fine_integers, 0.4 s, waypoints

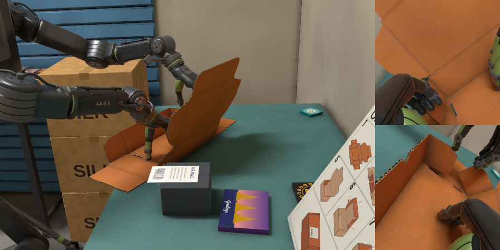R 565 -4 795, 3 3 -100, 56 82 4, 96, tips 15 -13 122, 21 104 125, 4 106 126, -12 107 122, -28 105 102. L 639 153 873, 3 -3 -100, -86 52 -4, 48, tips 15 -15 124, 21 -78 125, 4 -78 125, -12 -79 122, -28 -81 109. Base. Camera 759 -1042 1297, -10 92 -38, 99 9 -5
56510,-391,79474,9230,29814,580,9600,1517,-1270,12188,2126,10447,12465,396,10632,12569,-1228,10728,12159,-2841,10470,10189,63910,15334,87268,-15416,27272,-625,4762,1503,-1548,12421,2097,-7794,12513,393,-7826,12518,-1213,-7876,12174,-2778,-8076,10928,0,0,0

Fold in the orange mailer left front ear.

56193,-564,78233,9083,29993,193,8828,1221,-752,12276,2135,10592,12396,403,10308,12705,-1254,10744,12133,-2825,10493,10224,59738,14470,89340,-14611,27451,-1212,3723,1503,-2048,12421,2097,-7294,12513,395,-7207,12520,-1212,-7262,12178,-2779,-7477,10929,-13,-5,0
